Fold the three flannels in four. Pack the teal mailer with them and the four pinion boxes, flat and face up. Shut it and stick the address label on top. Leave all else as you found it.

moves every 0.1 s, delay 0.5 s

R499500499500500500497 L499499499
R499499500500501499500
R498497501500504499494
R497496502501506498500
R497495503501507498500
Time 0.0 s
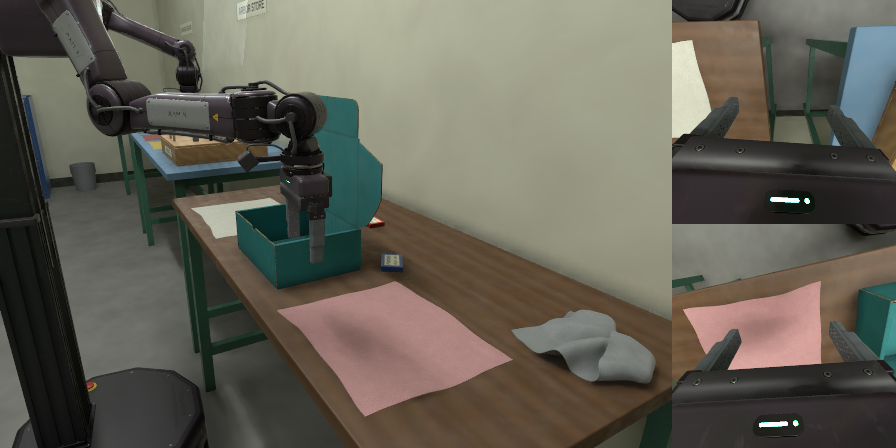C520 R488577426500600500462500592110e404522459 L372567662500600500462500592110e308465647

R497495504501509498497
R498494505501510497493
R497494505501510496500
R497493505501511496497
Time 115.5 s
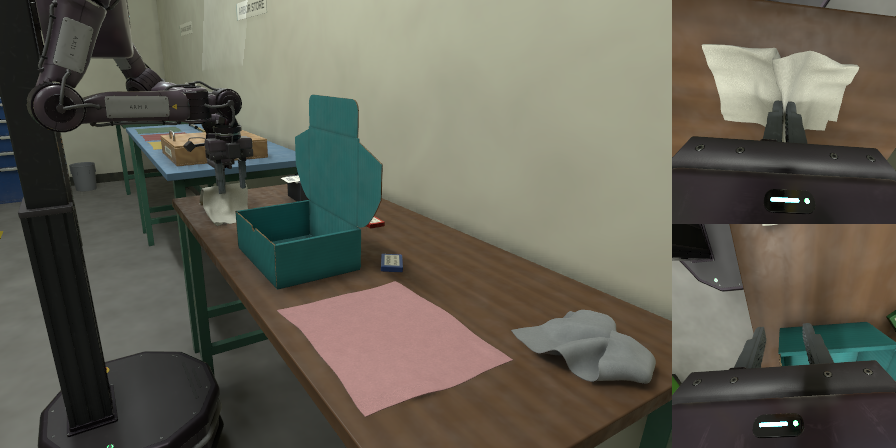C520 R433581537500600500587500549045e360524483 L411598595500600500451500587004e345520633

L500487499497500498500e500497506
L500485498496500498500
L500482498496500498500e501495509
L500481497496500498500e503492513
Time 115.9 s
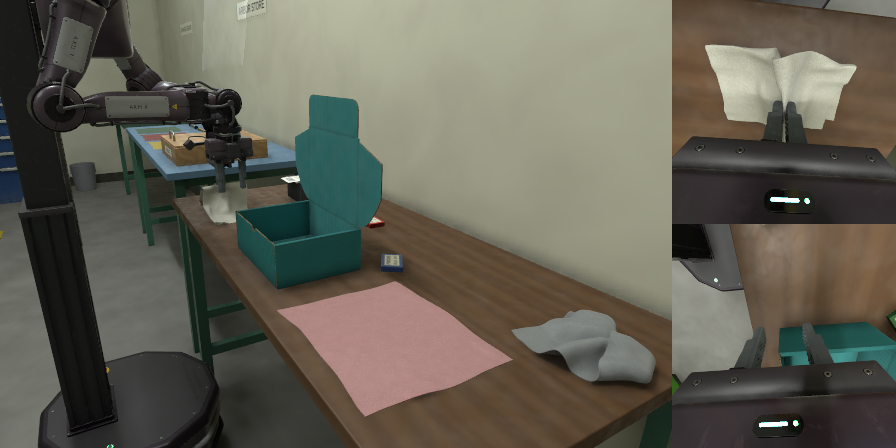C520 R433581537500600500587500549045e360524483 L411598594500600500451500587004e346520632

L500480498496500498500e504490515
L500481498496500498500e504489515
L500482498496500498500e503488515
L501483498496500498500e503488514
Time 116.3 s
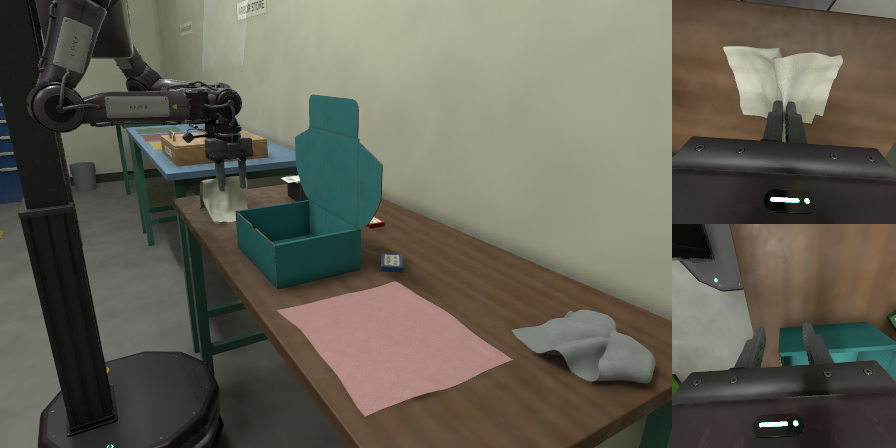C520 R433581537500600500587500549045e360524483 L411592594503600495451506587004e345519634

L500486498497500498500e503490512
L500489498498500499500e502493509
Le502496504
hold
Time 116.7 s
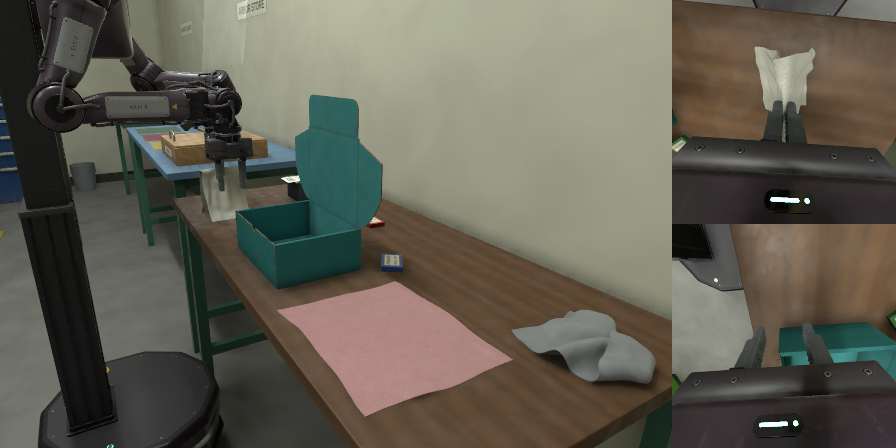C520 R433580537500600500587500549045e360524483 L412583593506599489451512586004e346515641

hold
L499499500
hold
hold
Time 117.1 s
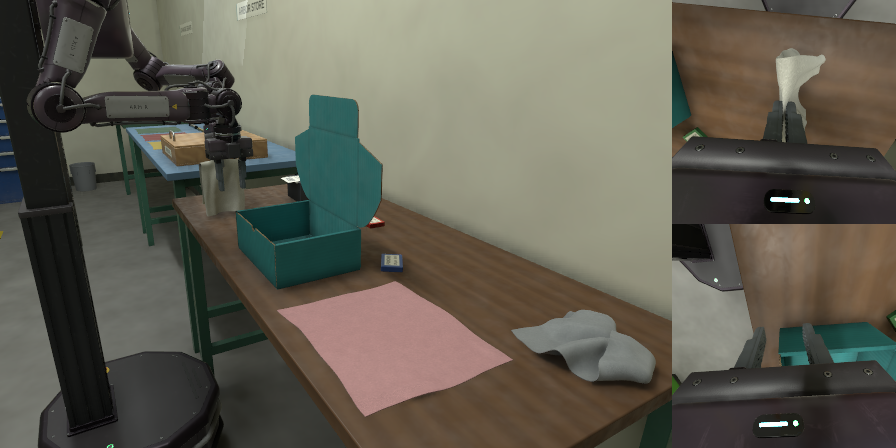C520 R433580537500600500587499549045e360524483 L412578592508599485452517586004e347511646

hold
hold
hold
hold
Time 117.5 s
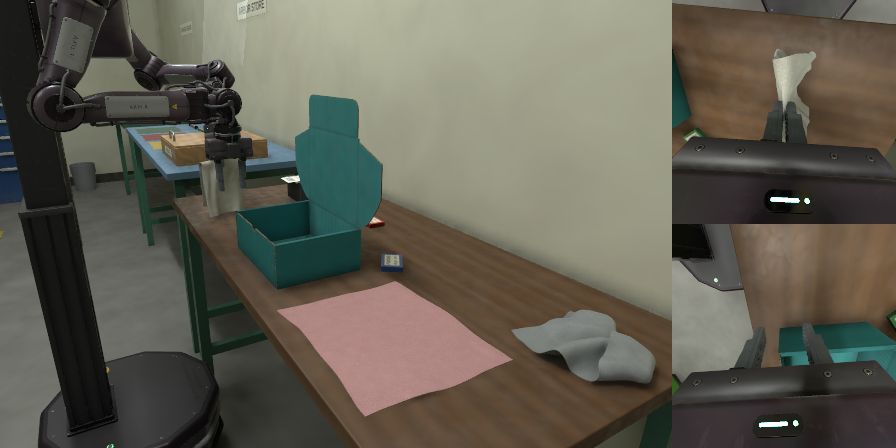C520 R433581537500600500587500549045e360523483 L412578592508599485452517586004e347510646

hold
hold
hold
hold
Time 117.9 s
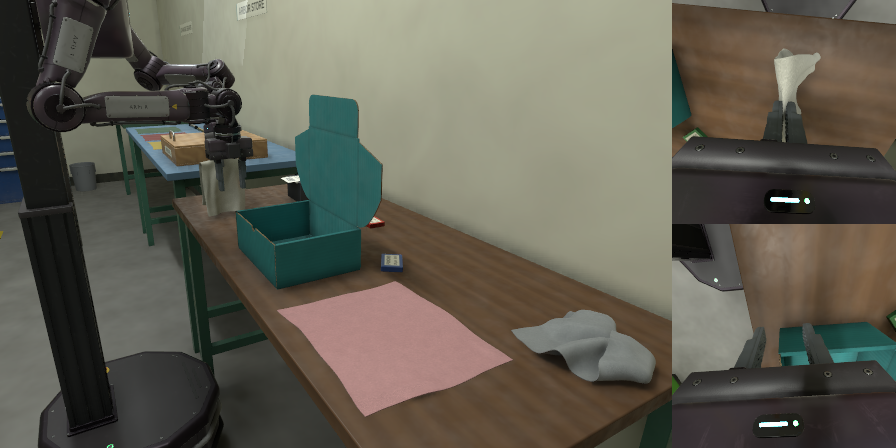C520 R433581537500600500587500549045e360523483 L412578592508599485452517586004e348510646

hold
hold
hold
hold
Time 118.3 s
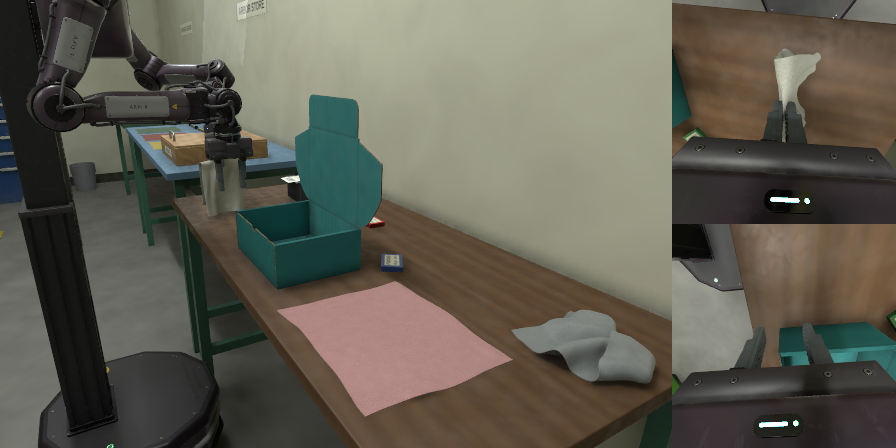C520 R433581537500600500587500549045e360523483 L412578592508599485452517586004e348510646

hold
hold
hold
hold
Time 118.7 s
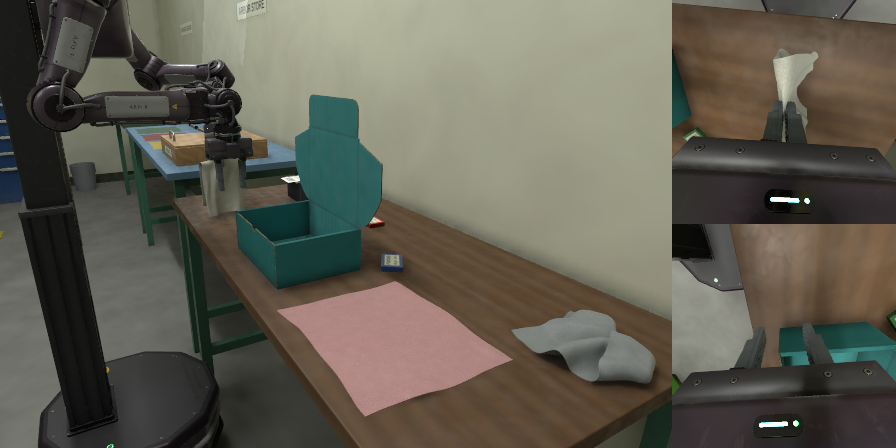C520 R433581537500600500587500549045e360524483 L412578592508599485452517586004e348510646

hold
hold
hold
hold
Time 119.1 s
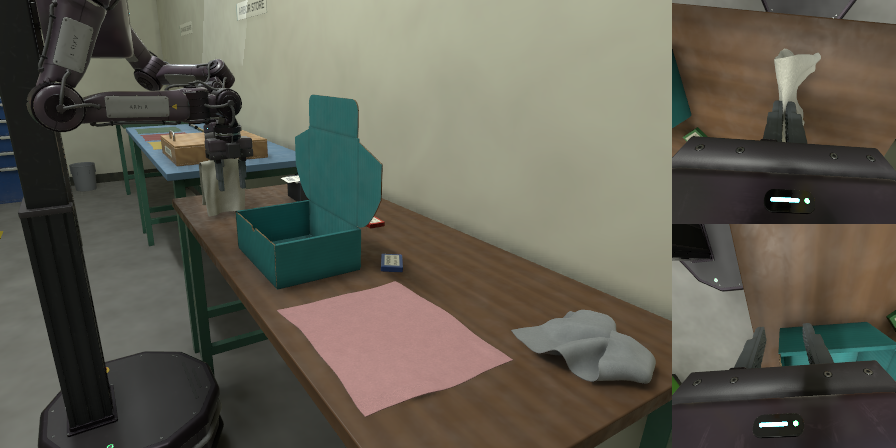C520 R433581537500600500587500549045e360524483 L412578592508599485452517586004e348510646

hold
hold
L497502503499500499500
L495505506497500498500e489495511
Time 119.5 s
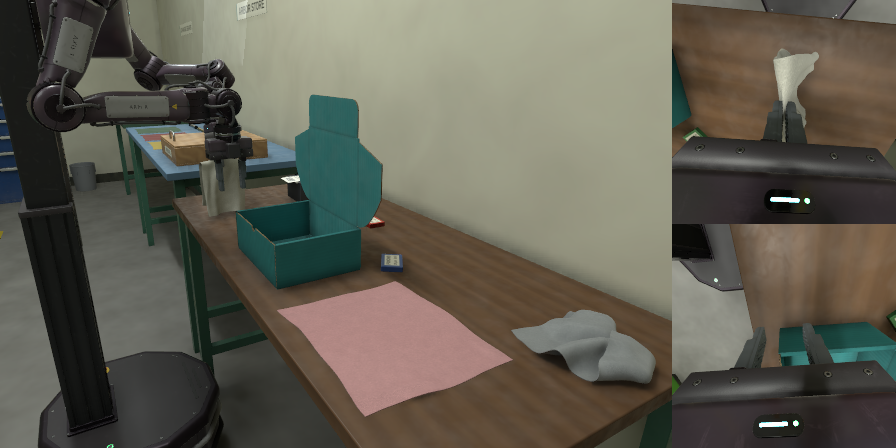C520 R433581537500600500587500549045e360524483 L412578592508599485452517586004e348510646

L494507509496500497500e485491516
L493508512496500497500e481492514
L491509513495500497500e478494510
L491510513495500497500
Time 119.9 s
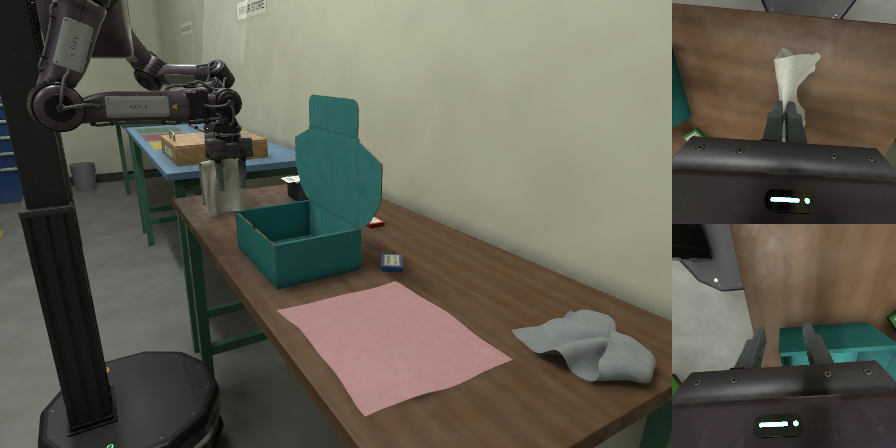C520 R433581537500600500587500549045e360524483 L412578592508599485452517586004e348510646

L491510514495500496500e474497506
L490510515494500496500e473496505
L489510517493500496500
L488510518493500496500
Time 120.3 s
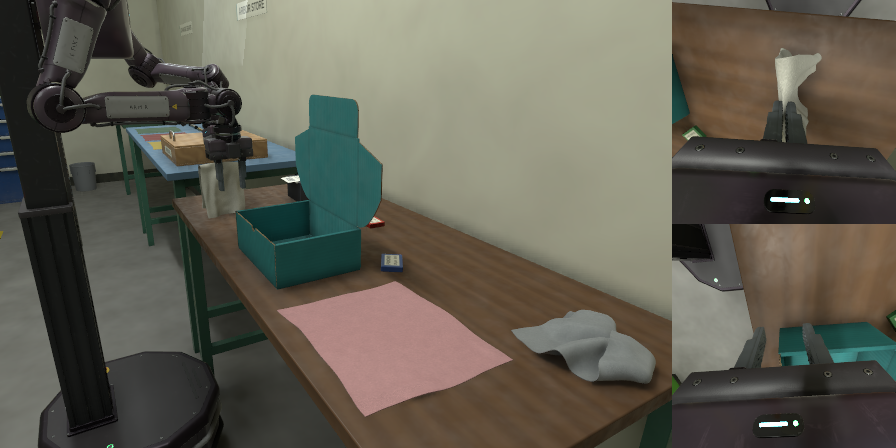C520 R433580537500600500587500549045e360524483 L409582597511597480452523585004e341507651

L488511518493500496500
L489511517493500496500
L490512517493500496500
L489514516493500496500
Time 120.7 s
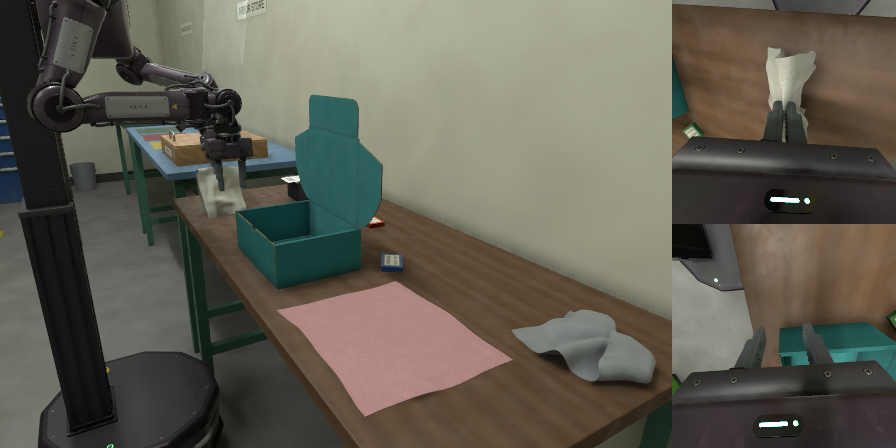C520 R433580537500600500587500549045e360524483 L405586604516594471454533582004e329506655

L489516516493499495500
L490517516493499495500
L490517515493500496500
L490516515494500496500
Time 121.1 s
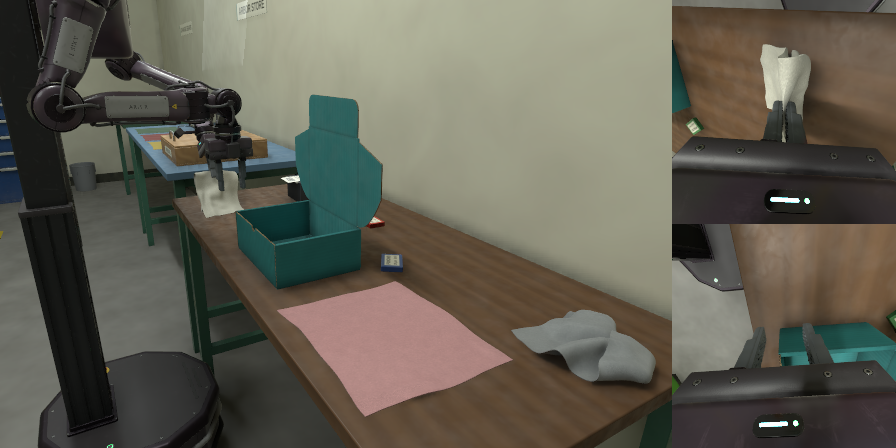C520 R433580537500600500587500549045e360524483 L401591612521590461456545578004e320502657

L491515513494500496500
L492513512494500497500
L492510511495500497500
L492509511495500497500
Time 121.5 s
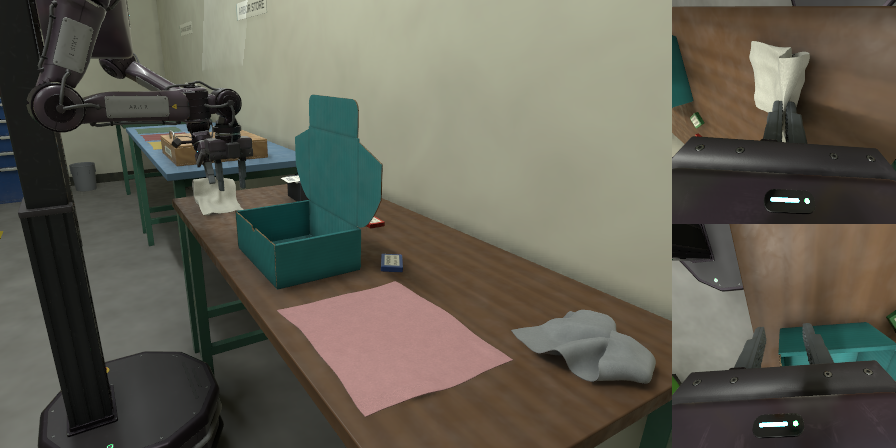C520 R433580537500600500587499549045e360524483 L396599620527583451459556572004e315500658

L492508511495500497500
L493507510496500497500
L494507509496500498500
L495506508496500498500
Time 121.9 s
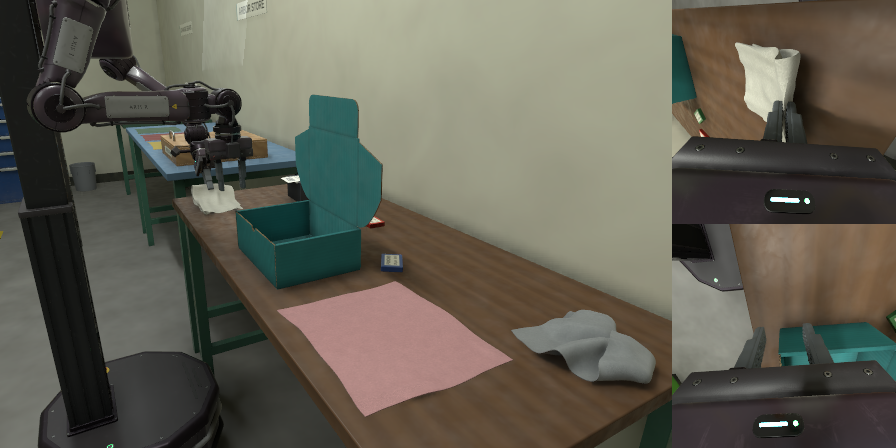C520 R433580537501600500587499549045e360524483 L393605627531576444462564566004e316502657

L496504506497500498500
L496502505498500499500
L497501502
L499500500
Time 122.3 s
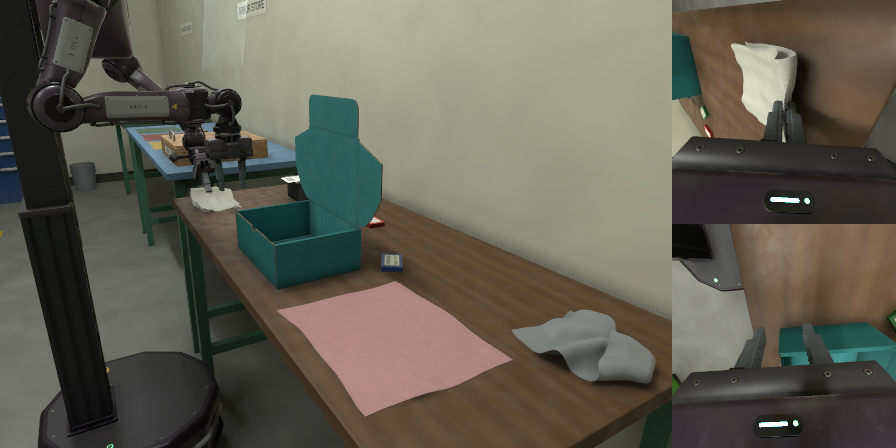C520 R433580537501600500587499549045e360524483 L390609632535571438465571562004e318503656

hold
hold
L499499499500500500510
L499498499
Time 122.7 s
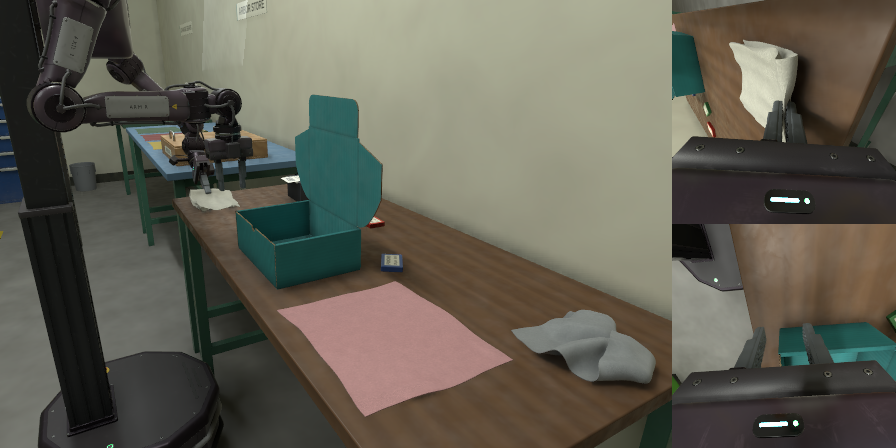C520 R433580537501600500587500549045e360524483 L388611635536567435467574558004e322505655

hold
L499497499500500500516
L499497500
L498496501500500499503
L497494504501500500500
L495492508501500501504
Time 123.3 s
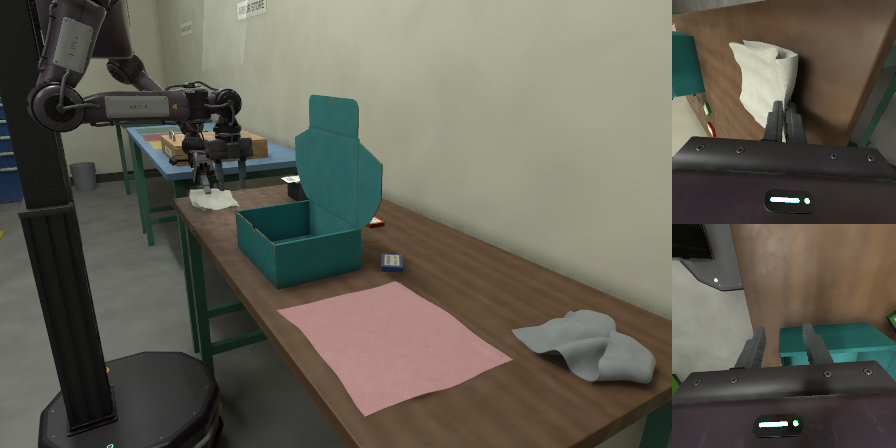C520 R433580537500600500587500549045e360524483 L388611635536567435467574558004e322505655

L492490512501500501500
L491487513502500501503
L491487512503500501500
L493487508503501501500
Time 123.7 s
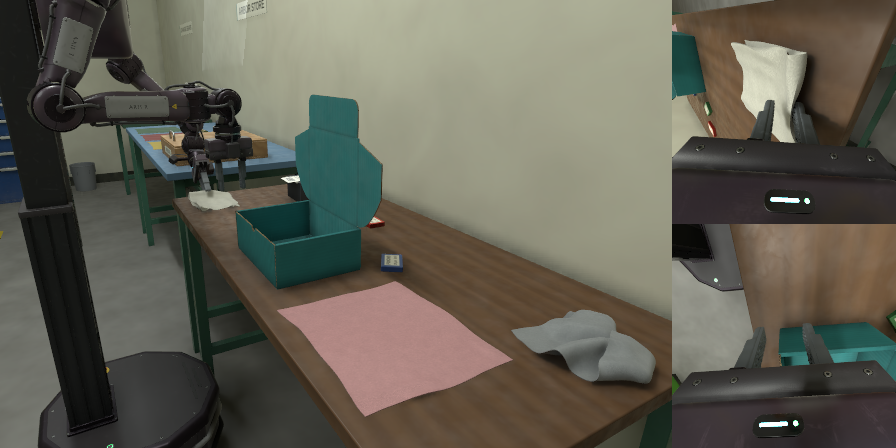C520 R433580537500600500587500549045e360524483 L388610636536567435467574558023e321504655

L497487503503502501500
L499488499504504501504
L500489498505507501500
L500488497505508501500
